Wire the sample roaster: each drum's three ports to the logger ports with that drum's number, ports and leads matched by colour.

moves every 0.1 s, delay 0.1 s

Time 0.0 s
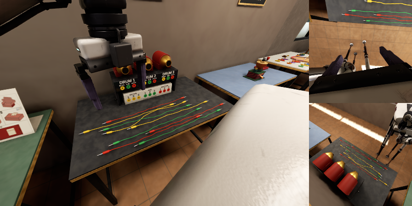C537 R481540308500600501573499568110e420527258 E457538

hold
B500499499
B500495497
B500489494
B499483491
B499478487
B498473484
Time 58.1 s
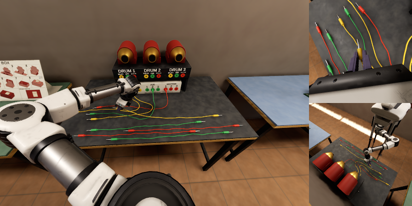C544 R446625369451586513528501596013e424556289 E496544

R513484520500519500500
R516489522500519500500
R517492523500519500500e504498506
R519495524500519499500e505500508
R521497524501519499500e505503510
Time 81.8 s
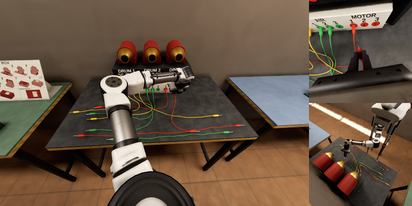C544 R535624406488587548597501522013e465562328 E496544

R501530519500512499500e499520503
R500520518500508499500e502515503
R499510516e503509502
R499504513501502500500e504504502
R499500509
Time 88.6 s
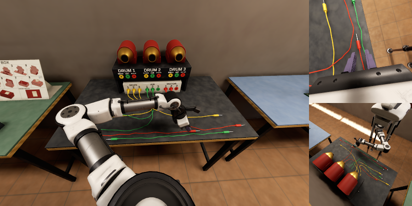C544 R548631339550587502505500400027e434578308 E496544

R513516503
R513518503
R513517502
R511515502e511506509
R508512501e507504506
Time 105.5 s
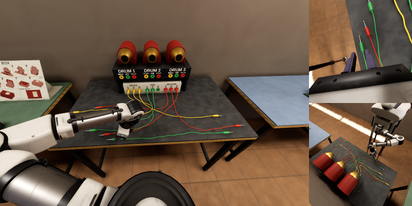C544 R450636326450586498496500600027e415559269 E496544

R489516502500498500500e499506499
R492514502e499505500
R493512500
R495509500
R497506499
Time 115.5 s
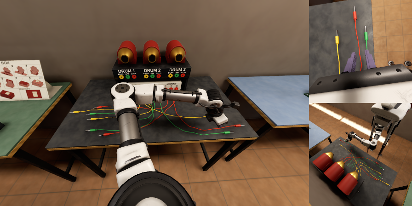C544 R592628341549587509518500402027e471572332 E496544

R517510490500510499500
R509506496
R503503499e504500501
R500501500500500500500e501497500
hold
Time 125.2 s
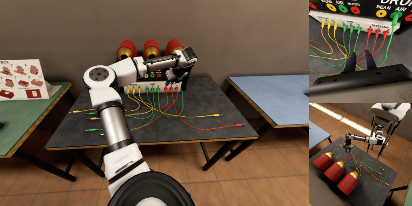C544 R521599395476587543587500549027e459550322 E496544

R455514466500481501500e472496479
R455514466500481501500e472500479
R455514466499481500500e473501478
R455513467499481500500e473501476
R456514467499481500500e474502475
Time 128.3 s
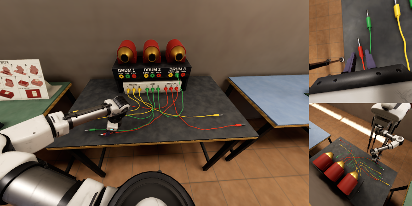C544 R432641335451587491482500598027e415560268 E496544

R496507499
R498504500
hold
hold
R500500500500500500473
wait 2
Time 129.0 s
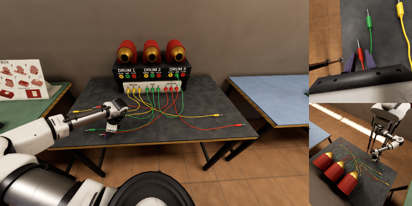C544 R431644334451587491482500598027e414562268 E496544

hold
hold
hold
R501498500
R505489501500501500500
R509477502500504500500
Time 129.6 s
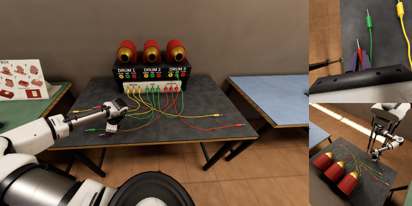C544 R431644334451587491482500598012e414562268 E496544

R510464503500508500500e504478494
R512456504500511500500e506472492
R520455507500515500500e508473496
R530460510499518500500e508478503
R540469513499518500500e509484514
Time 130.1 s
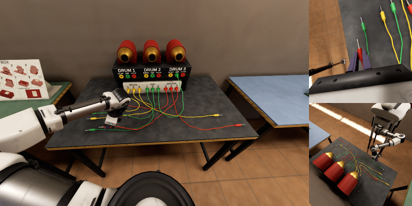C544 R438625337450587499498499600012e417551266 E496544

R547477515500518500500e511488523
R550484517500517500500e512492529
R552488517500517500500e514494533
R552490517500516499500e517495535
R553491516500516499500e519495535
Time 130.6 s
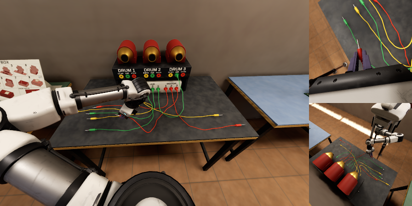C544 R462614344452586515529500596012e423545278 E496544

R553491517500516500500e521496536
R553491517500517500500e520507538
R553491518500516500500e520515540
R552491518500516499500e524511538
R552491519500516500500e528501534
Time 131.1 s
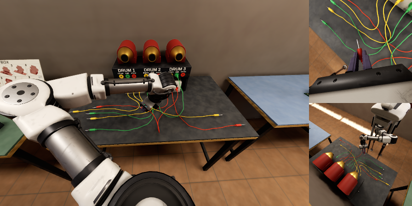C544 R489609353458587528556500583012e433546297 E496544

R552490520500517500500e531497530
R552490522500517500500e532498528
R551489524501516499500e532499526
R549489527501516499500e532500524
R547490530500516499500e531501521
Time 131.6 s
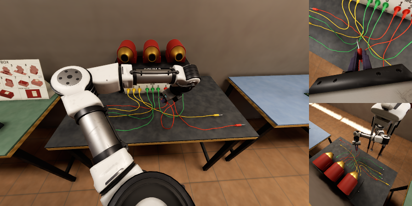C544 R517603364468587538577501563012e450546314 E496544

R544492535500517499500e530503519
R540494540500517500500e528506518
R535496544501517500500e526509517
R532498548501517499500e524511515
R529502549501516499500e524512514
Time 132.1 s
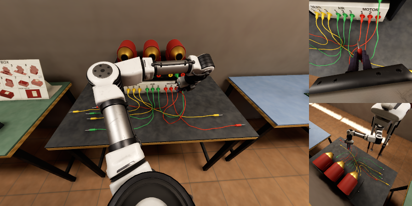C544 R539599383481587546592501538012e465548324 E496544

R527505549500516499500e525514514
R525507547500515500500e525515513
R522508544501514500500e524516512
R515507537501510499500e519514509
R508505529501505499500e515510506
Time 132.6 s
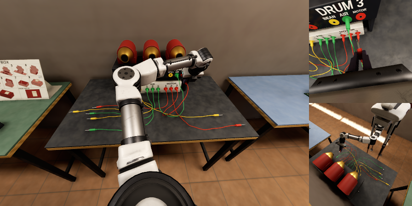C544 R552602407494587549599501512012e479556331 E496544

R502502521501502500500e510505503
R499500515
R499500510
R499500507
R499500504
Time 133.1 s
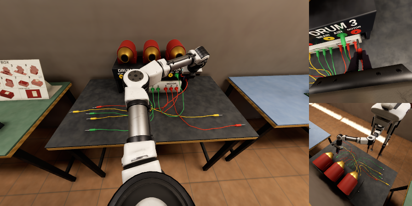C544 R554603418496587550600500507012e485559334 E496544

R500499503
hold
R500500500
hold
hold
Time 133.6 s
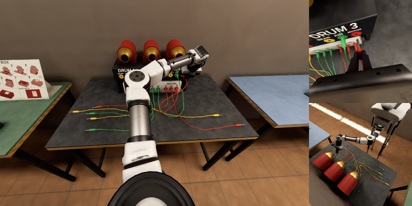C544 R554603419496587550600501507012e486559334 E496544

hold
R499502502
R499504503499501500500
R499503505
R500501506
R500500507
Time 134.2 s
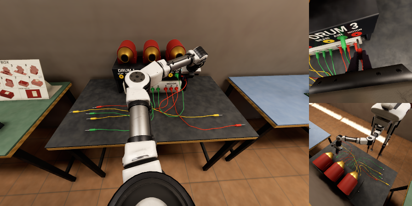C544 R554604420497587549600501506012e486560334 E496544

R499500508
R499500511
R499500512
R500500514
R499499516
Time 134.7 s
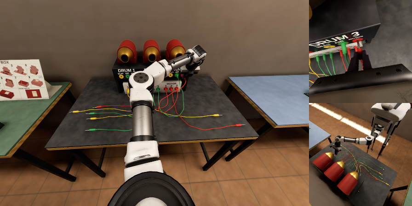C544 R554604425497587549600501506012e489562335 E496544

R499499517
R499499518
R498499519
hold
R500499504e496497499
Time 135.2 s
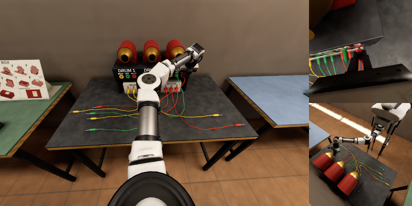C544 R553604431496588547600501506013e496563336 E496544

R500499497e491495498
R500499496
R500499496501500500500
hold
hold
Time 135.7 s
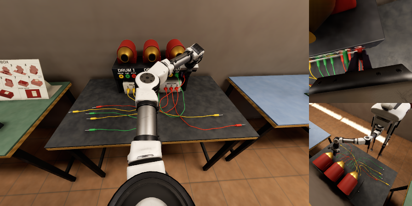C544 R553604431497587550600500506013e494562335 E496544

R500499497499500500514
hold
hold
hold
R500498498
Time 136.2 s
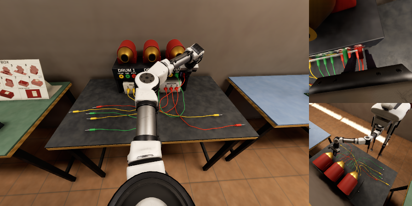C544 R553604430497587549600500506027e494562336 E496544

R502491490500502500500
R505484479500505500500
R510484466500511500500
R514488457500516500500e470488493
R517492453500519500500e470490492
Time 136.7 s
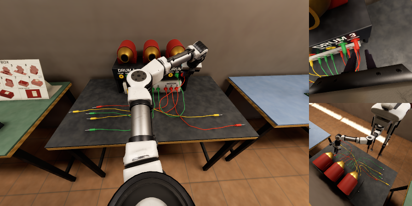C544 R556598420502587549600500495027e488559334 E496544

R519495453500520500500e475494493
R525501457499521500500e484501496
R530507461499521500500e492505499
R534513464499521500500e499509502
R535516465499520500500e502510503
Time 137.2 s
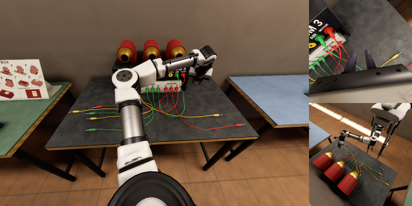C544 R569598398519587546592501460027e477557331 E496544

R535518466499520499500e505511504
R535518465500520499500
R534519465500521499500
R534518465500521500500
R534518466499520500500
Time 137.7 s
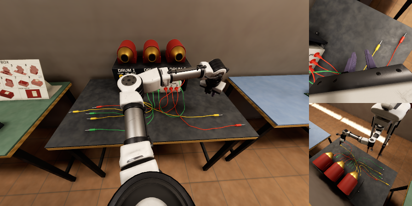C544 R587607380535587536571500430027e479563333 E496544

R534518465500520500500e516512505
R534519465500520499500e518513505
R533519465500520499500e518512504
R533519466499520500500
R532520468499520500500
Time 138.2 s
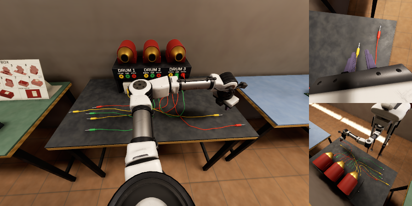C544 R605617362545587521542500409027e488570336 E496544

R531522472499520499500
R528523476500519499500
R523522484500515500500e519515501
R517519491500512500500e514512500
R509512497500507500500e509506500
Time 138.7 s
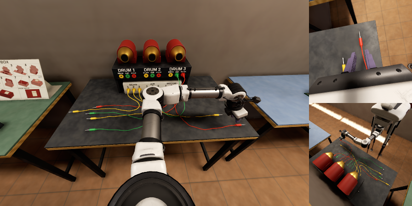C544 R619628350549587505511500401027e499580337 E496544

R503507499e504503500
Re501500500
hold
hold
hold
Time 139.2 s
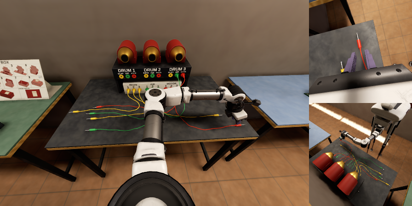C544 R621631350550587503507500400027e502582337 E496544

R506505501
R511511502
R515516502
R515517503500499500500
R514517502
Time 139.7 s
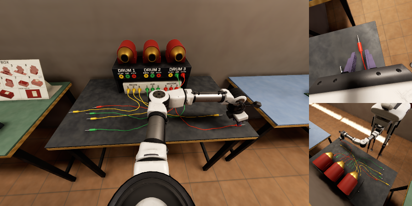C544 R625636350550587503507500400027e506584337 E496544

R512516502
R509513501
R507510500
R504506500
R502504500
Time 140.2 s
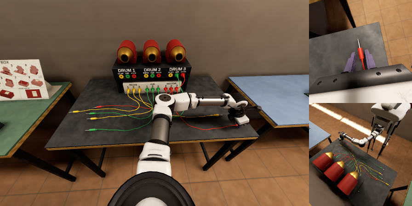C544 R631643351549587503507500400027e512588336 E496544

hold
hold
hold
R500500500500500500473
hold
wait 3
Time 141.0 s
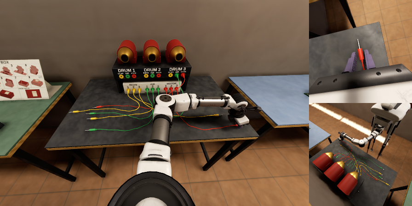C544 R631644351550587504507500400017e512589336 E496544

hold
R497494500500499500500
R493483500500498500500e492487502
R490469501500494500500e490478503
R489458501500490500500e488473503
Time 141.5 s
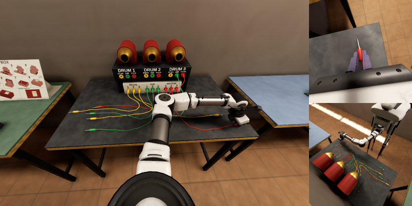C544 R630641351550587504509500400012e511587337 E496544

R483455502500487500500e483471501
R473456505500484500500
R461466506500482501500
R453472509500482501500
R448480509500482500500e456483496
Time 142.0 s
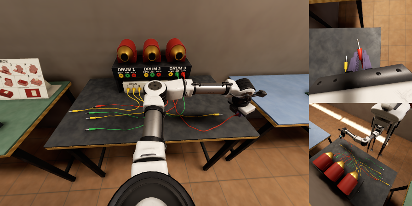C544 R618618353547587517533500406012e500571337 E496544

R446486510500483500500e453483493
R445489510500484500500
R445491510499484501500
R445490510499484501500e457490486
R445490510500484501500e457488483
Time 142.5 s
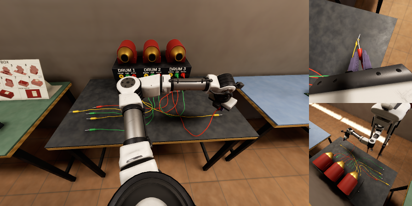C544 R590611357540586530560500420012e476565333 E496544

R445490511500484500500e459490481
R446490513500484500500e461493480
R446490515500484500500e465493479
R446490516500484501500e466493478
R447489519500484501500e470493478
